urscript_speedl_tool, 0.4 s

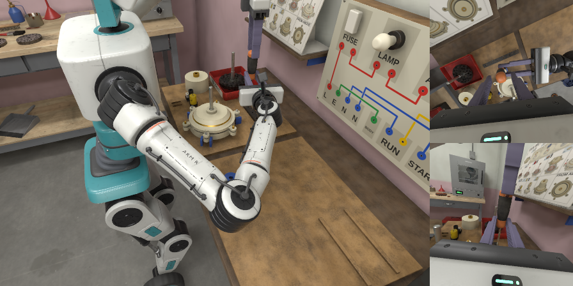R 117 449 843, -8 6 99, 100 0 8, 27. L 117 360 845, 0 100 0, 8 0 -100, 56. Base. Camera 649, -2 67 74, 100 2 0

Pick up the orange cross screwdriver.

speedl(in_tool([0.000, 0.000, 0.000, 0.00, 0.00, 0.00]), a=5) # right
rq_move(255) # right
speedl(in_tool([0.001, -0.002, 0.132, 0.00, 0.00, 0.00]), a=5) # left
rq_move(144) # left
set_base([0.000, 0.000, 0.000])
